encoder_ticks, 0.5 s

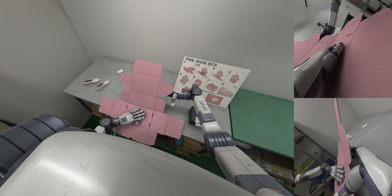R joints 38 4 -29 49 102 -90 -12, 480 52 991, -84 52 -16, 53 85 -3, 96, tips 15 -23 117, 20 118 117, 4 117 119, -13 117 115, -28 114 95. L joints -28 18 5 94 109 -45 -128, 368 213 804, 61 -27 -75, -34 76 -55, 32, tips 56 -104 74, 27 -145 95, 4 -156 99, -18 -147 95, -40 -123 84. Torso joints 830. Base. Head 21 56. Camera 115 25 1530, 53 20 -82, 35 -94 0
2478,2088,1713,2600,3209,1018,1906,96,15,-23,117,20,118,117,4,117,119,-13,117,115,-28,114,95,1733,2248,2103,3123,3287,1531,587,32,56,-104,74,27,-145,95,4,-156,99,-18,-147,95,-40,-123,84,830,0,0,2048,2282,2681

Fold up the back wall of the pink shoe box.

2486,2079,1706,2556,3190,1022,1811,96,15,-23,117,21,114,119,4,116,119,-13,117,115,-28,114,95,1751,2418,1974,3210,3050,1634,1088,17,57,-103,74,27,-142,96,4,-150,106,-18,-143,99,-40,-123,85,830,0,0,2048,2282,2681
